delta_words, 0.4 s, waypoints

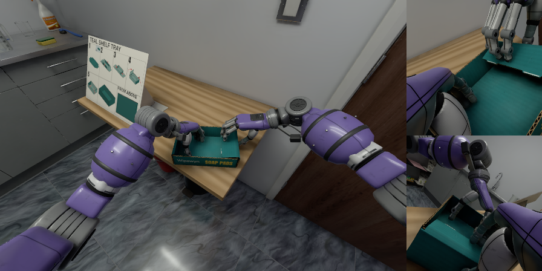R 106 425 387, -41 91 6, -90 -41 11, 42, tips 15 20 124, 20 75 125, 4 79 125, -12 74 122. L -29 457 387, 19 98 -7, -50 4 -87, 66, tips 16 -5 124, 21 -87 125, 5 -87 125, -12 -88 121. Base. Head 0 46. Camera 475, 0 72 70, 100 0 0

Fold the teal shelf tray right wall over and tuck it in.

R down 8 away 3 tipnear 1 ccw 3 tipright 10 close 20t500506499i500495499m500497500r500498500 L left 1 down 13 near 2 tipaway 0 close 1t498499500i500500500m499501500r500501500 B500500500
